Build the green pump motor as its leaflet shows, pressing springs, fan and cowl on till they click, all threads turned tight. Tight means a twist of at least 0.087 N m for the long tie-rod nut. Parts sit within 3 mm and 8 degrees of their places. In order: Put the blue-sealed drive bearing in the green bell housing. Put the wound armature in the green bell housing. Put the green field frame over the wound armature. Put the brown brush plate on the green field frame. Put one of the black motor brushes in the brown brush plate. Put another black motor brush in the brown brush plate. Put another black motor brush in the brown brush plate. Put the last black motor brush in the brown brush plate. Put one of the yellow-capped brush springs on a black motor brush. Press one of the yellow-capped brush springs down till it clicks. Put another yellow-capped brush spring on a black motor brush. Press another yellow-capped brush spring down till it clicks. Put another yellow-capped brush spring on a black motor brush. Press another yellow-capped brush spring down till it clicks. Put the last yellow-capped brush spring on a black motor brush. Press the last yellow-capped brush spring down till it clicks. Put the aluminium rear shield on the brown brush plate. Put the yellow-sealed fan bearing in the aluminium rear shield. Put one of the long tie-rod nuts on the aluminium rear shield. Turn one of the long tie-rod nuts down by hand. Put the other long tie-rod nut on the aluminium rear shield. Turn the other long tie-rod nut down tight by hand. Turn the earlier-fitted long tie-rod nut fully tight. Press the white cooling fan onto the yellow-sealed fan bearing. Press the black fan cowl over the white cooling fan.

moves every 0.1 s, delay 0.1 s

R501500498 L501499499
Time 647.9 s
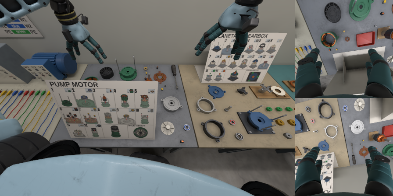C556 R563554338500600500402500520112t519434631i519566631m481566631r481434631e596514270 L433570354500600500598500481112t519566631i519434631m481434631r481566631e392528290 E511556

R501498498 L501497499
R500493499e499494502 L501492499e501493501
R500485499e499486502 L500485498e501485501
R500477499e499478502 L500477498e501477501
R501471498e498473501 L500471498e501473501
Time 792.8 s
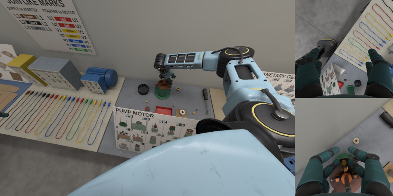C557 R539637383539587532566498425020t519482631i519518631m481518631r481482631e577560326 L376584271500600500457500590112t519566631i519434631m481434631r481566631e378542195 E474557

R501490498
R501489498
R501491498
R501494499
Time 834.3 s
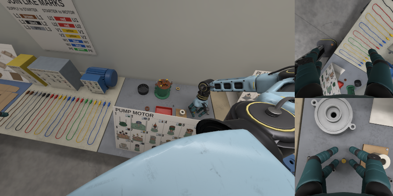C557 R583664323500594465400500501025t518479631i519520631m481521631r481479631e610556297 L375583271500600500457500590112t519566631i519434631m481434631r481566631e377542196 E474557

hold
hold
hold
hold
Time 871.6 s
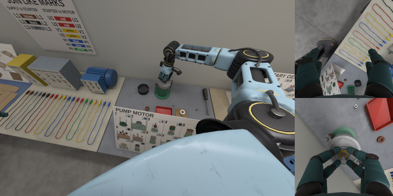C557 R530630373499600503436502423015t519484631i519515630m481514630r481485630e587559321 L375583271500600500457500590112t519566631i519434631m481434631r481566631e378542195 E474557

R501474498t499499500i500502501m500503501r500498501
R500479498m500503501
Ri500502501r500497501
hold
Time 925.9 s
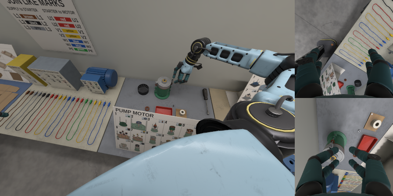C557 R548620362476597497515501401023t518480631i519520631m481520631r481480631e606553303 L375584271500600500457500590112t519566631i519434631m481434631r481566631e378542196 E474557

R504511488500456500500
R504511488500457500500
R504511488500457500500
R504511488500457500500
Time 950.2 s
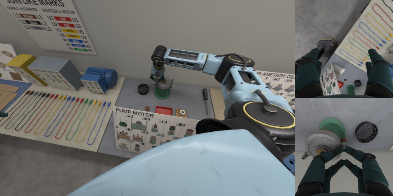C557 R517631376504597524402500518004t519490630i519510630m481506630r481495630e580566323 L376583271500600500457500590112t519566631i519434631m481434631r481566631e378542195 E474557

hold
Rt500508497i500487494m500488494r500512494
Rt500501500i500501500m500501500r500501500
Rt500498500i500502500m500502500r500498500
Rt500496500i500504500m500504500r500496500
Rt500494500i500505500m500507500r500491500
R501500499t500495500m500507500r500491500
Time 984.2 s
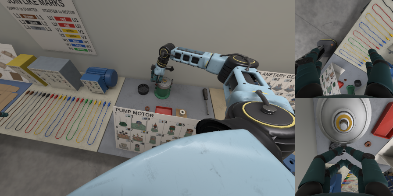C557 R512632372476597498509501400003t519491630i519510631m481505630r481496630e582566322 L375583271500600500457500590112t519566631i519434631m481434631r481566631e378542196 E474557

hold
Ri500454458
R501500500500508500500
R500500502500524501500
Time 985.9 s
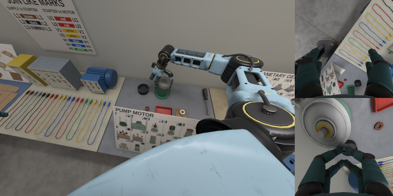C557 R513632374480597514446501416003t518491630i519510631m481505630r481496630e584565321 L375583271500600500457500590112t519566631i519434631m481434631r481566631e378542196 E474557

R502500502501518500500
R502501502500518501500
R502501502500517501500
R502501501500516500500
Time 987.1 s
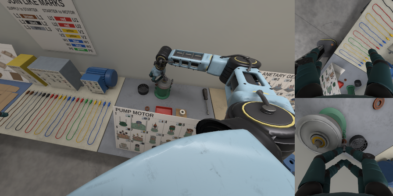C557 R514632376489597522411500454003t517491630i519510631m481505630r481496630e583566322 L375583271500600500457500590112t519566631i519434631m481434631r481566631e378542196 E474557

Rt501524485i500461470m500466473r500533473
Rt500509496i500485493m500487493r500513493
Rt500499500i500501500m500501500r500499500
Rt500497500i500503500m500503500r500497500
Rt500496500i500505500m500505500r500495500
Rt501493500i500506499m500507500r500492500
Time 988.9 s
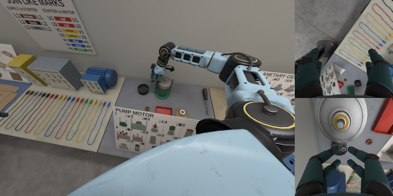C557 R512630371476597498510501401019t519482631i519517631m481516631r481484631e583565322 L376584271500600500457500590112t519566631i519434631m481434631r481566631e378542195 E474557

R504501493500437500500t500501500
R506503493500437500500
R506504494500440500500
R505503495500458500500
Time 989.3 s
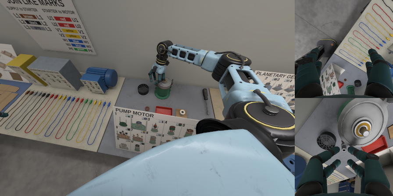C557 R514631369484597482575500434018t519483631i519517631m481516631r481484631e577566324 L376583271500600500457500590112t519566631i519434631m481434631r481566631e378542195 E474557

R503501497501478500500
hold
Ri500501501
hold
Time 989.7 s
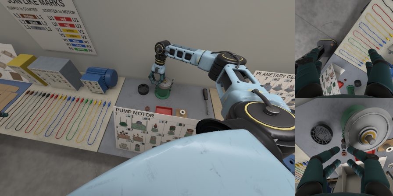C557 R515631368490597479590500457016t519483631i519515630m481516631r481484631e574566326 L376584271500600500457500590112t519566631i519434631m481434631r481566631e378542195 E474557

R501500500500500500500i500502501
Ri500503501
hold
Ri500503501
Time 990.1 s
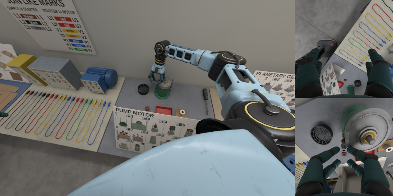C557 R515631368490597479590500457016t519483631i519515631m481516631r481484631e574566326 L376584271500600500457500590112t519566631i519434631m481434631r481566631e378542195 E474557

R501500499499500500500i500503501
Ri500504501
hold
hold
Rt500505500i500497501m500495500r500504500
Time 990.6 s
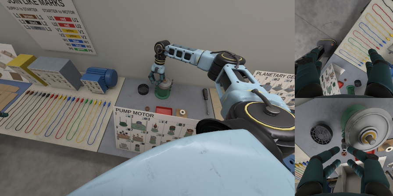C557 R515631368490597478590500457016t519483631i519516631m481516631r481484631e573566326 L376584271500600500457500590112t519566631i519434631m481434631r481566631e378542195 E474557

Ri500496500
Rt500505500i500495500r500504500
Rt500505500i500495500m500495500r500504500
Rt500501500i500495500m500495500r500504500
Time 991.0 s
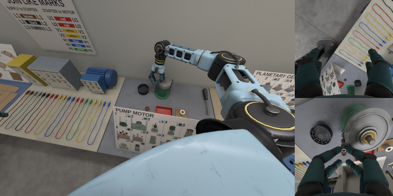C557 R515631368490597478590500457008t519488631i519512631m481512631r481488631e573566326 L376583271500600500457500590112t519566631i519434631m481434631r481566631e378542195 E474557

Ri500500499m500495500r500504500
Rt500499499i500500499m500495500r500504500
Rr500504500
Rr500504500
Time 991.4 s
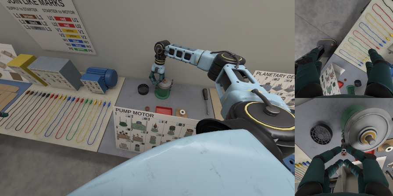C557 R515631368490597478590500457009t519488631i519512631m481506631r481492631e573566326 L376584271500600500457500590112t519566631i519434631m481434631r481566631e378542195 E474557

Rt500506498i500491497m500492496r500507497
Rt500512496i500483493m500484492r500515492
Rt500515494i500477489m500479487r500520488
hold
R500499499500502500500i500478489m500479488
R500499499500504500500r500520489
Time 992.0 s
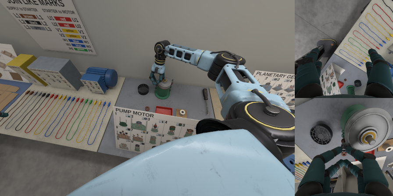C557 R515631368490597478590500457004t519490630i519511631m481505630r481494630e573566326 L376583271500600500457500590112t519566631i519434631m481434631r481566631e378542195 E474557

hold
hold
hold
R500500499500501500500t500517492i500473485m500475484r500524485
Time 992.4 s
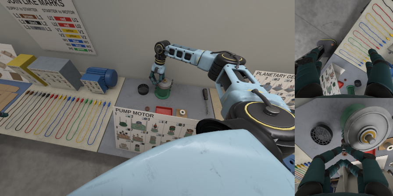C557 R514631368489597478589500454004t519490630i519511631m481505630r481494630e574566326 L376583271500600500457500590112t519566631i519434631m481434631r481566631e378542195 E474557

R500500499500503500500t500526483i500461470m500463469r500536470
R500500500500507500500t500531478i500456461m500458460r500541461
R500501500500510500500
R500501500500512500500m500459459r500541461
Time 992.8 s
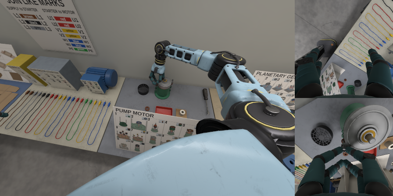C557 R514632368488597478587499450003t519491630i519510631m481504630r481495630e574566326 L376583271500600500457500590112t519566631i519434631m481434631r481566631e378542195 E474557

R500501500500513500500t500530479
R500501500500513500500
R500501500500512501500
R500501500500512501500
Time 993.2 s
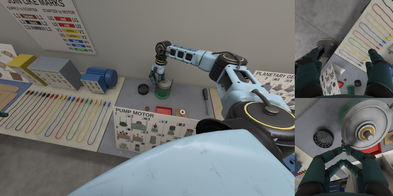C557 R514632369486597480578499438003t518491630i519510630m481504630r481495630e575566325 L376584271500600500457500590112t519566631i519434631m481434631r481566631e378542195 E474557

R500500500500512500500
R500500500500512500500
R500501500500512500500
R500500500500513500500
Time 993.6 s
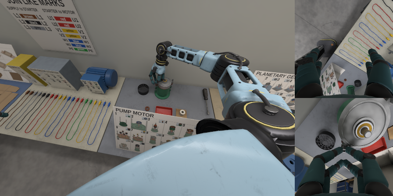C557 R513632369483597483569499428003t518491630i519510630m481504630r481495630e576567325 L376584271500600500457500590112t519566631i519434631m481434631r481566631e378542195 E474557

R500500500500513500500
R500500500500512500500
R500500500500512501500
R500500500501512501500
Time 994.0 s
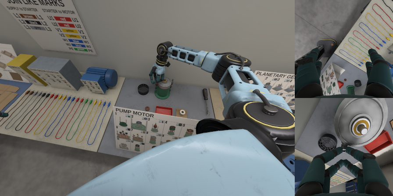C557 R513632369481597485558499418003t518491630i519510630m481504630r481495630e577567324 L376584271500600500457500590112t519566631i519434631m481434631r481566631e378542195 E474557

R500500500500512500500
R500501500500508500500
hold
hold
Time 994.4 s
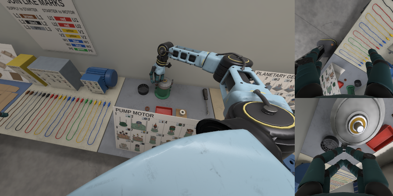C557 R513632370479597488548499412003t518491630i519510630m481504630r481495630e579567323 L376583271500600500457500590112t519566631i519434631m481434631r481566631e378542195 E474557

hold
R501500499500504500500
R501500500500508500500
R500500500500511500500
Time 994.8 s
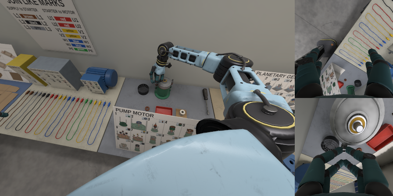C557 R513632370479597488546499411003t518491630i519510630m481504630r481495630e579567323 L376584271500600500457500590112t519566631i519434631m481434631r481566631e378542195 E474557

R500500500500511500500
R500500500500511501500i499456461
R500500500500512501500
R500500500500512500500
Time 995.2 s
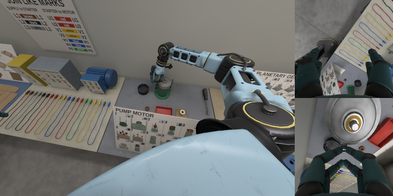C557 R512632370477597491534499406003t518491630i519510630m481504630r481495630e580566323 L376583271500600500457500590112t519566631i519434631m481434631r481566631e378542195 E474557

R500501500500512500500
R500501500501511500500
R500500500501511500500
R500500500500511500500
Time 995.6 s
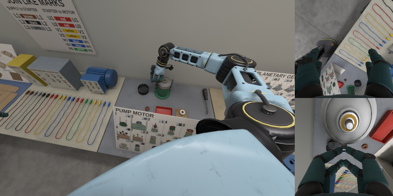C557 R512632371477597495521500402003t518491630i519510630m481504630r481495630e581566322 L376583271500600500457500590112t519566631i519434631m481434631r481566631e378542195 E474557

R500500500500512500500t501530480i499456460
R500500500500512501500
R501500500500512501500
R501500500500512500500i499456461
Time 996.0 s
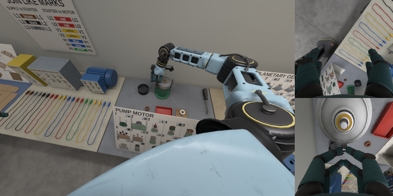C557 R512632372476597498508500400003t518491630i519510630m481504630r481495630e582566322 L375583271500600500457500590112t519566631i519434631m481434631r481566631e378542195 E474557

R501500500500512500500i499456461e502496500
R500500500500511500500i499456461
R500500500500511500500i499456461
Ri499456461
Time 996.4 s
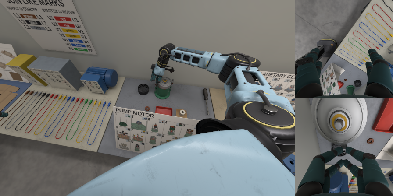C557 R512632372476597501495500400003t518491630i519510630m481504630r481495630e583565322 L376583271500600500457500590112t519566631i519434631m481434631r481566631e378542195 E474557

Ri499456460
Ri499456461
Ri498456461
Ri498456461
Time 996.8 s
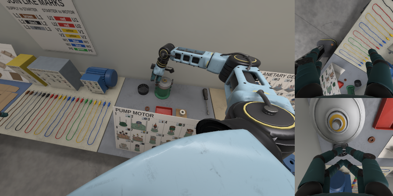C557 R512632372476597502490499401003t518491630i519510630m481504630r481495630e583565322 L375583271500600500457500590112t519566631i519434631m481434631r481566631e378542195 E474557

Ri498456461
R501500499500503501500i498456461
R501500499501506501500i498456461
R501500499501508500500i498456461
R501500500500509500500i498456461
R500500500500510500500i498456461
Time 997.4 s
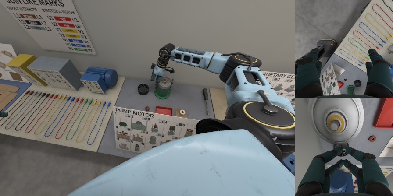C557 R512632372476597504485500401003t518491630i519510630m481504630r481495630e583565321 L376583271500600500457500590112t519566631i519434631m481434631r481566631e378542195 E474557

R500500500500510500500i498456460
R501500500500510500500i498456460
R501500500500510500500i498456460
R501500500500509500500i498456460
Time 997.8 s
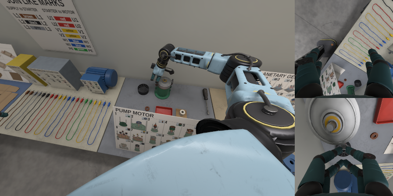C557 R512632373477597506474500403003t518491630i519510630m481504630r481495630e583565321 L375583271500600500457500590112t519566631i519434631m481434631r481566631e378542195 E474557

Ri498456460
Ri498457461
Ri500463465m500458459
hold
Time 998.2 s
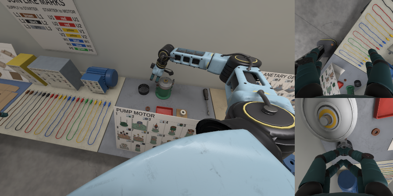C557 R512632373477597507467500406000t519496628i519504628m481504630r481495630e585565321 L376584270500600500457501590112t519566631i519434631m481434631r481566631e379542195 E474557

Rt500498503i500501503m500500501r500501501
hold
R505497499t500488503i500511502m500512501r500489501
R505490499t500488501i500511500
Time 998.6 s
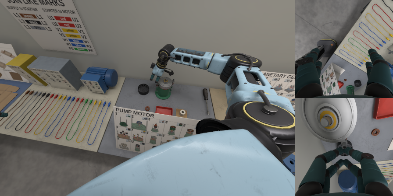C557 R512631373477597508467500406000t518494630i519506631m481506632r481493631e584565321 L376583271500600500457500590112t519566631i519434631m481434631r481566631e378542195 E474557

R504481500t500489500i500511499
R501474500t500496500i500505500
R500473500t501500500i500501500
R499482499t500501500i500499500
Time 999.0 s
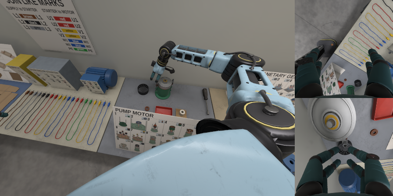C557 R512627373477597508467500406020t518482631i519518631m481516632r481484631e584563321 L375583271500600500457500590112t519566631i519434631m481434631r481566631e377542195 E474557

R500490499t500501500
R501497499
hold
hold
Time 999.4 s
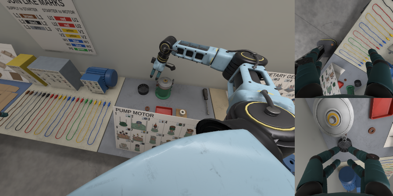C557 R512622373477597508467500406018t519483631i519517631m481516632r481483631e585562321 L376583271500600500457500590112t519566631i519434631m481434631r481566631e378542195 E474557

R507493498500492500500
R513487496500484500500
R521485495500473500500
R526489494500466500500
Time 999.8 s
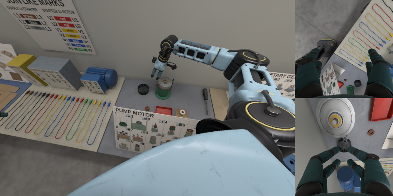C557 R514620373477597506474500403018t519483631i519517631m481516632r481483631e586561321 L376583271500600500457500590112t519566631i519434631m481434631r481566631e378542195 E474557

R529494495500461501500
R529497496500460501500
R527500496500459500500
R527502496500459500500
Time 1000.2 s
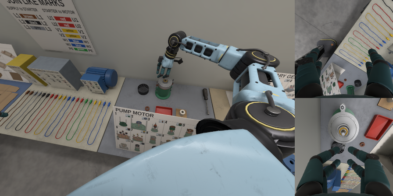C557 R523617371476597496516500401018t519483631i519517631m481516632r481483631e590560318 L375583271500600500457500590112t519566631i519434631m481434631r481566631e378542195 E474557

R526504497500459500500
R527505497500459500500
R528507498501460500500
R530508499501463500500
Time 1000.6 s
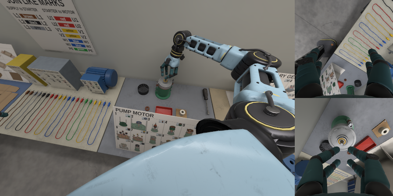C557 R532619370480597485561500420018t519483631i519517631m481516632r481483631e590560318 L375583271500600500457500590112t519566631i519434631m481434631r481566631e378542195 E474557

R529510501500471500500
R526510501500480500500
R517508501500489499500
hold
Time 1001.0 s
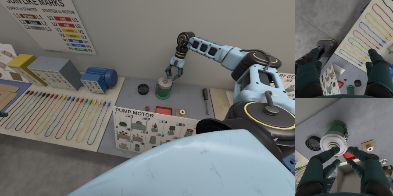C557 R542622370487597479585501448018t519483631i519517631m481516632r481483631e591561317 L375583271500600500457500590112t519566631i519434631m481434631r481566631e378542195 E474557

hold
hold
hold
hold
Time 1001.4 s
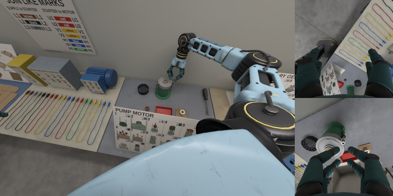C557 R544623370488597479587500451018t519483631i519517631m481516632r481483631e591561317 L375583271500600500457500590112t519566631i519434631m481434631r481566631e378542195 E474557

R500509499
R500518499
R500523499500499501500
R500521500
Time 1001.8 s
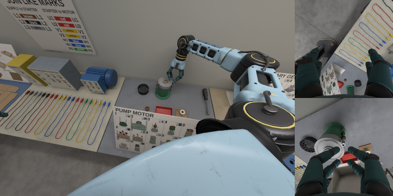C557 R544627370489597479587500451018t519483631i519517631m481516632r481483631e591562318 L375583271500600500457500590112t519566631i519434631m481434631r481566631e378542195 E474557

R501513499
R501506499
hold
hold
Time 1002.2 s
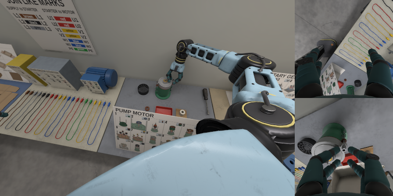C557 R544631371488597479588501452017t519484631i519517631m481516632r481483631e590563318 L375583271500600500457500590112t519566631i519434631m481434631r481566631e378542195 E474557

hold
R501502499500500499500
R501502498
Rt500499501
hold
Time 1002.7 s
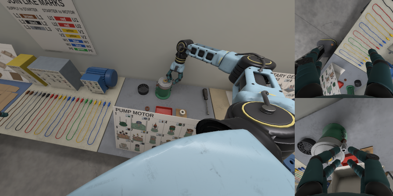C557 R544631371488597479588500452017t518484631i519517631m481516632r481483631e590563318 L375583271500600500457500590112t519566631i519434631m481434631r481566631e378542196 E474557

hold
Rt500504501i500495500m500494500r500506500
Rt500504500
Rt500505500i500495500m500494500r500506500
Rt500499500i500495500m500494499r500506499
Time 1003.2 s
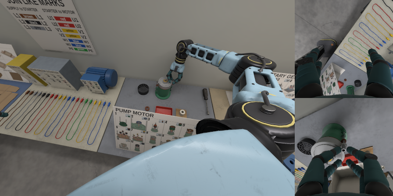C557 R544631371488597479588500452010t518488631i519513631m481512632r481488631e590563318 L375583271500600500457500590112t519566631i519434631m481434631r481566631e378542196 E474557

Rt500499500i500495500m500494499r500506499
Ri500501500m500494500r500505500
Rt500502500i500496499m500497499r500503499
Rt500508498i500488495m500490495r500510495
Rt500513495i500480490m500482489r500518490
